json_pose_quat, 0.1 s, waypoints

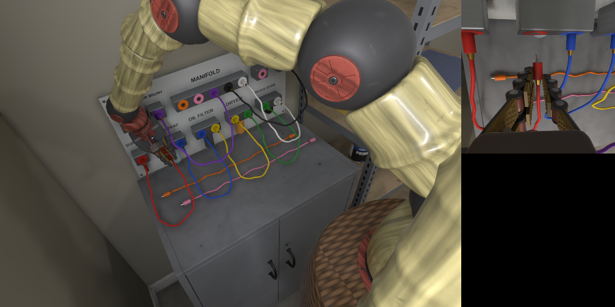R 684 331 155, 19 -23 -95, 15 -95 27, 13. Base. Camera -45 309 781, 71 -19 -68, -36 -93 -11
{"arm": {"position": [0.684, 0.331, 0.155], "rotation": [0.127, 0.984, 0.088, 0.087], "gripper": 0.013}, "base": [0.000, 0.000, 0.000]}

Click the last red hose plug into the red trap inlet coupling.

{"arm": {"position": [0.695, 0.333, 0.150], "rotation": [0.127, 0.984, 0.092, 0.087], "gripper": 0.000}}
